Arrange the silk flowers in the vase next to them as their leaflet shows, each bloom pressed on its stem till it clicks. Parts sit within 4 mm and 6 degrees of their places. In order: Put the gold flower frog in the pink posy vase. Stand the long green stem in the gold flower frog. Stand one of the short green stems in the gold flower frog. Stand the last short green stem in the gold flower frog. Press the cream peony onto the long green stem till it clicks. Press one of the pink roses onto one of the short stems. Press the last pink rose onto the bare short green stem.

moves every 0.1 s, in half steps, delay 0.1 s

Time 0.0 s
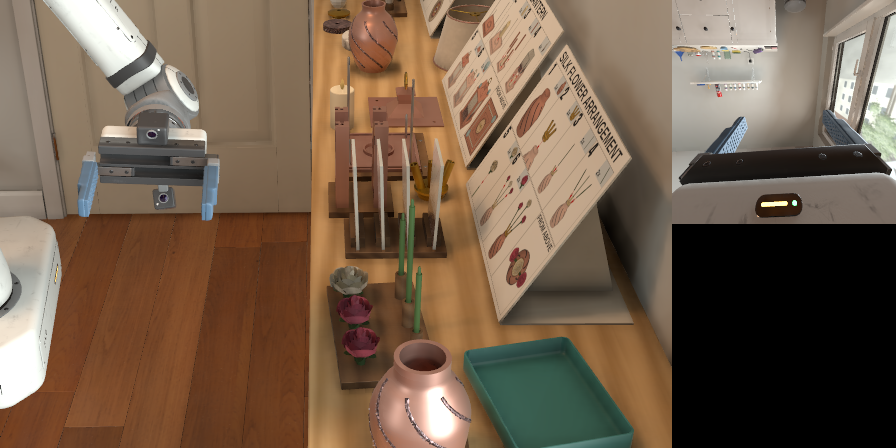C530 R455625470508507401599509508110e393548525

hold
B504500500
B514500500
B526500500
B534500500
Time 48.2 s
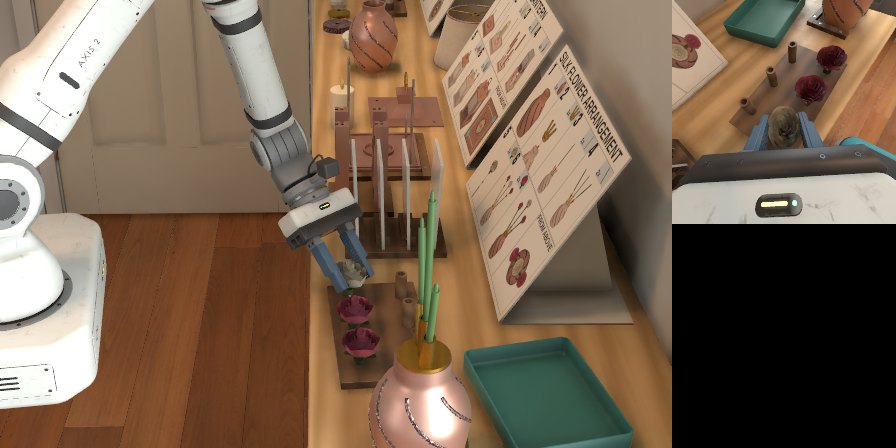C530 R509700554548570447426499433040e449572563

R518416444500502500490
R520416434
R522414428498504498500
R524414426498504498500
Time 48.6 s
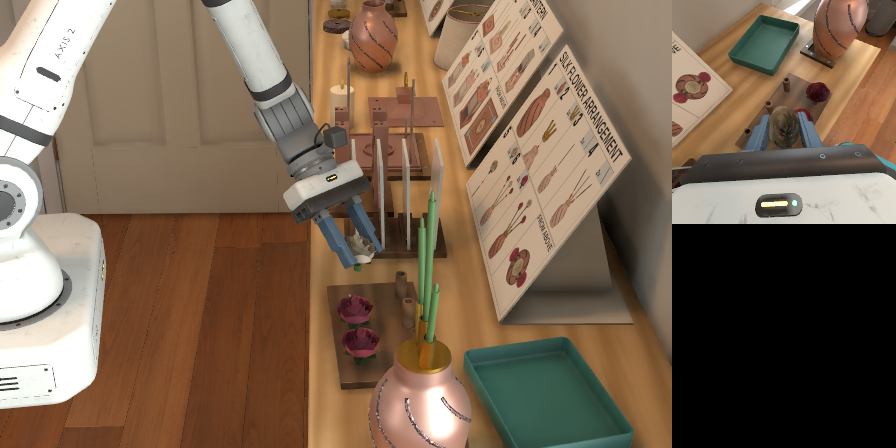C530 R513683543547570447426500433039e441561549

R524414424498506500500
R522414424500506500500
R522414426500506500500
R520412426
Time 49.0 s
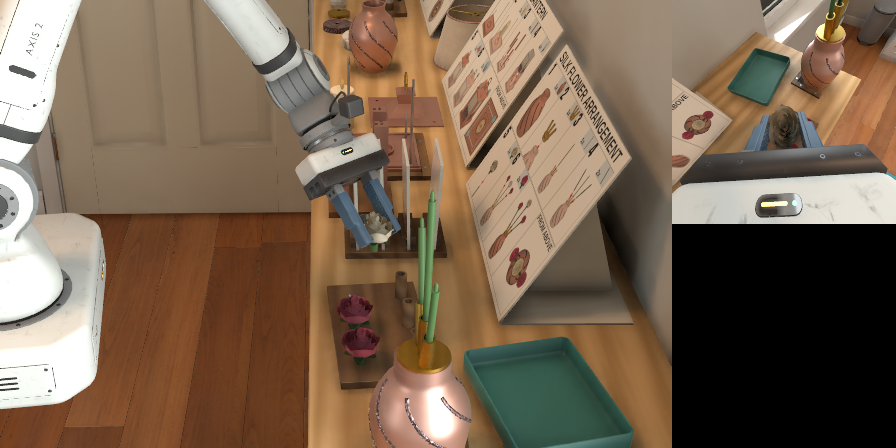C530 R518665527545570445423500436038e430554538

R518412426498504500500
R516412426498506498500
R514410428498506498500
R512410428498506500500
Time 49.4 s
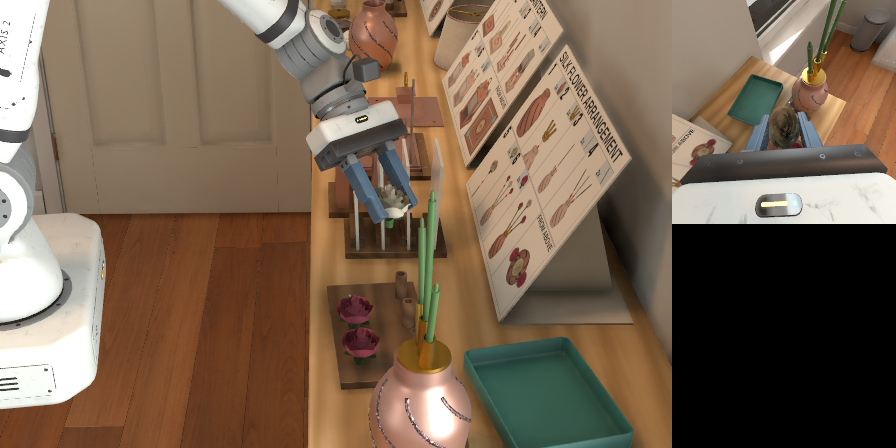C530 R521647512544570443421500439038e421550530

R512410426500506500500
R512412424500504500500
R514416420498504500500
R516418418498504500500
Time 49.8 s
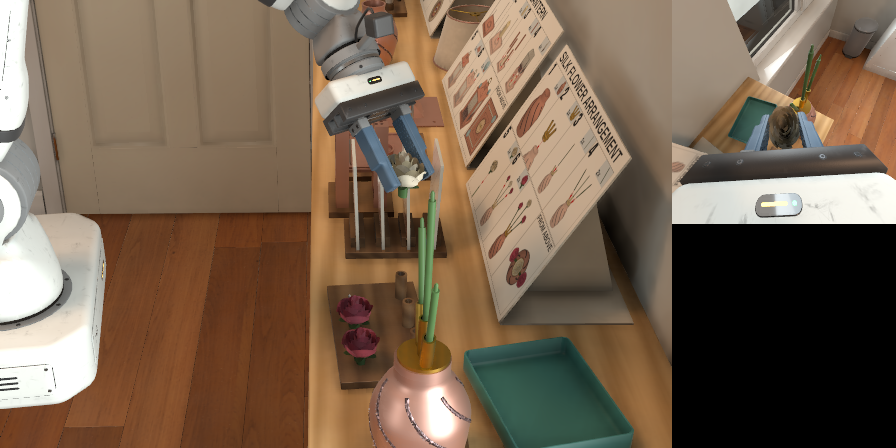C530 R524629496542570442419500441038e414549526

R518422418498506500500
R518426418
R516442426
R514462436500502498500
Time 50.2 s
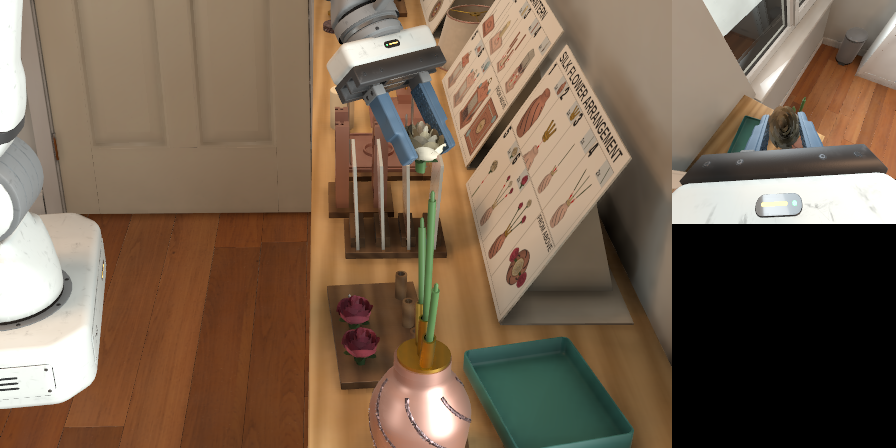C530 R527613479540570440417499444038e414549524

R510492462
R504516484
R500518498498500500490
R500508500498500500490
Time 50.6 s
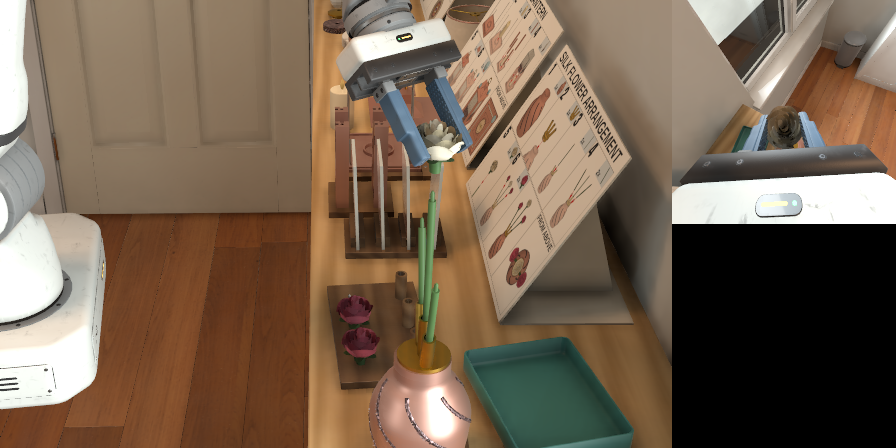C530 R529613472540570440417500444045e416549522

R500500500500500500490
R500500500500500500490
R500500500500500500490
R500500502500500500490
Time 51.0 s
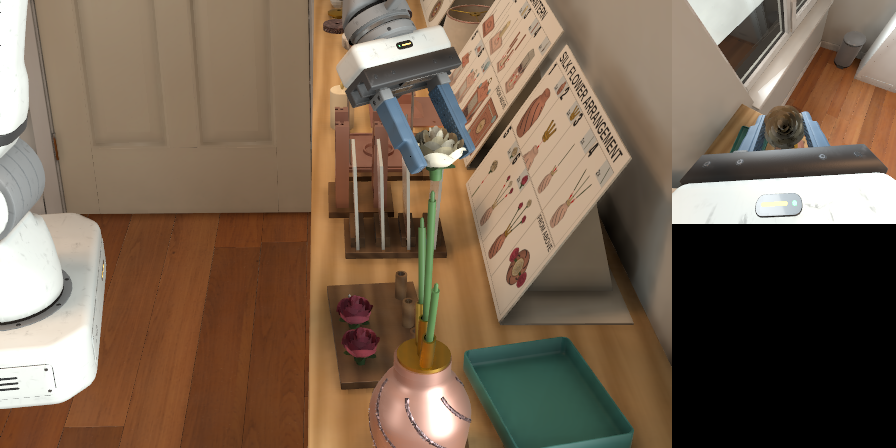C530 R529613472540569440417499444051e416549522

R500500500500500500490
R500498500500500500490
hold
R500500500
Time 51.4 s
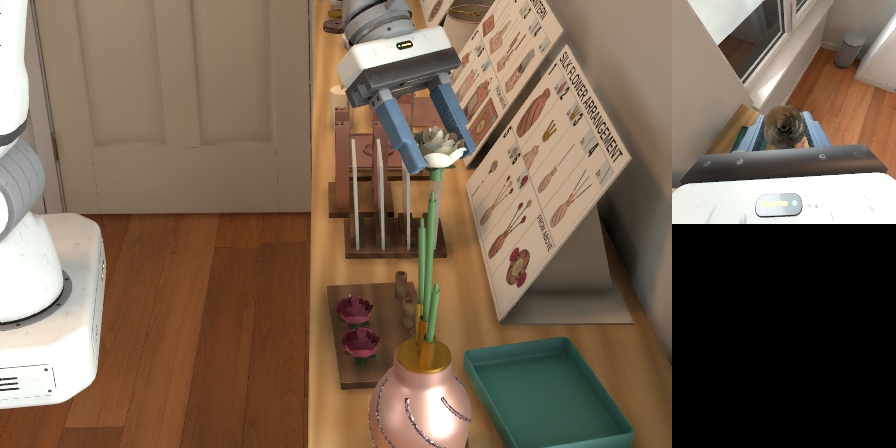C530 R529613472540569440417499444052e416549522

R498504500
R498508500
R498510502
R498512502
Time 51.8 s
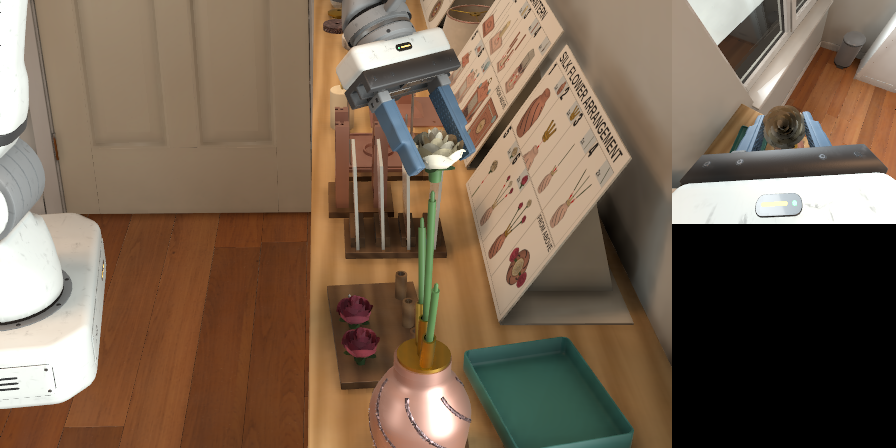C530 R529614472540569440417499444053e416549522

R498512502
R498512500
R500512500
R500512500
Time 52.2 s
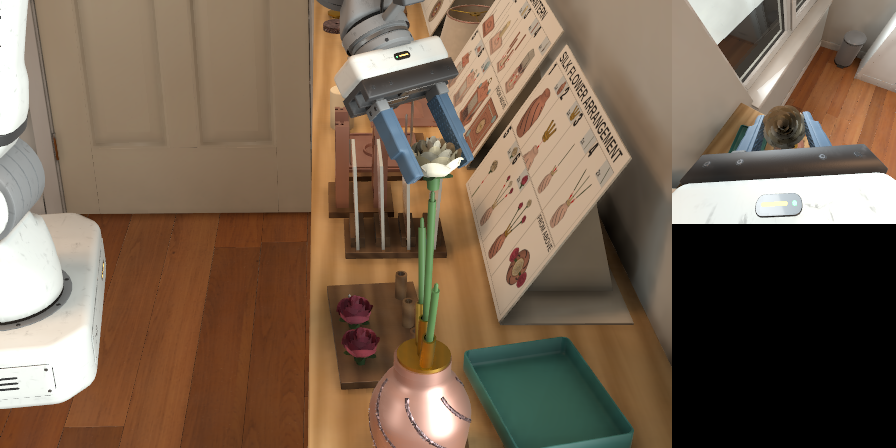C530 R528617473540569440417499444053e417549522

R500512500
R500512500
R500510500
R500510500
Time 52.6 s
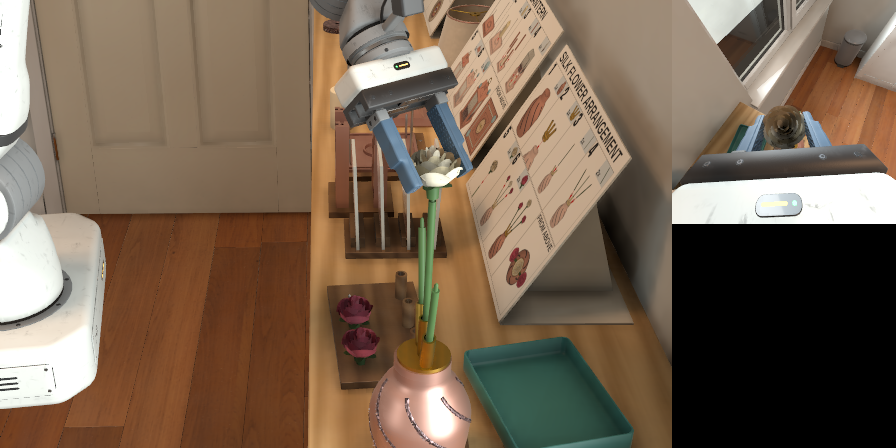C530 R529619473540569440417499444053e417550522

R500514498
R502518498
R502522496
R502526498
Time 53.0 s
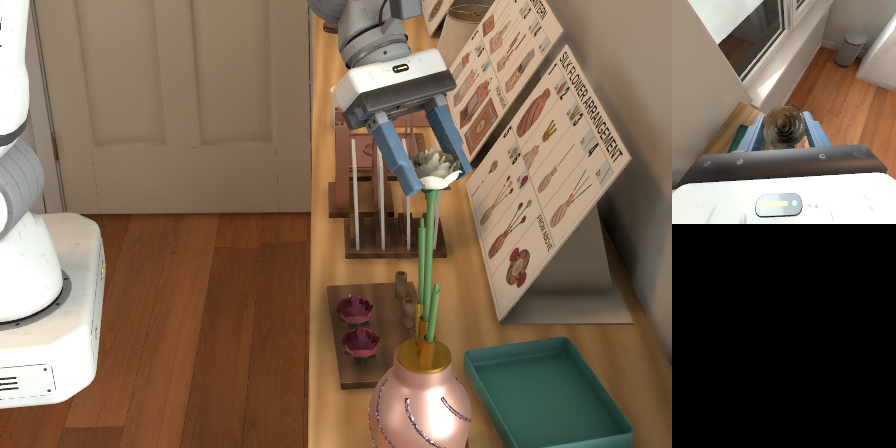C530 R528619473540569440417500444053e417550522

R502530496
R502502498
hold
hold
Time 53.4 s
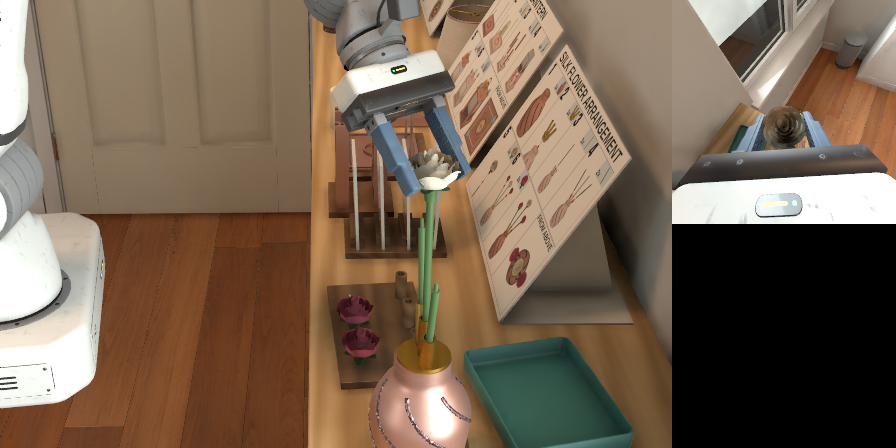C530 R528619473540569440417499444053e417550522

hold
hold
hold
R500500500500500500512
hold
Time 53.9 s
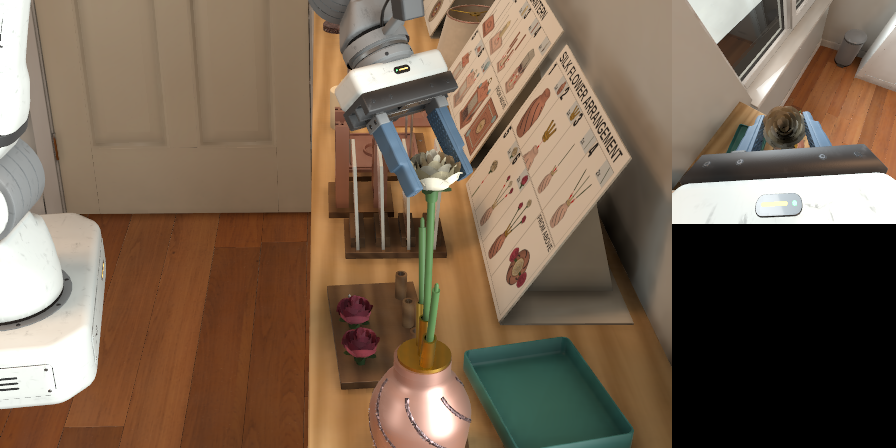C530 R528620473540569440417499444053e417550522

hold
R500500500
R496492506
R488478518
